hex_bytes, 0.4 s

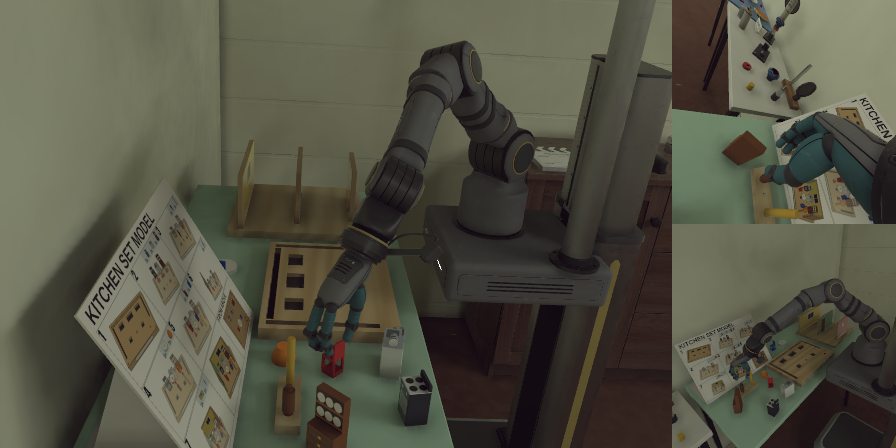R 31 478 694, 0 100 1, -70 1 -72, 27, tips 13 19 104, 18 59 106, 3 59 105. Base. Camera 621, 2 41 91, 100 -6 0

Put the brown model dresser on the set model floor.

8DB8E094C7F480279CA89800800800800800800800800800800800800
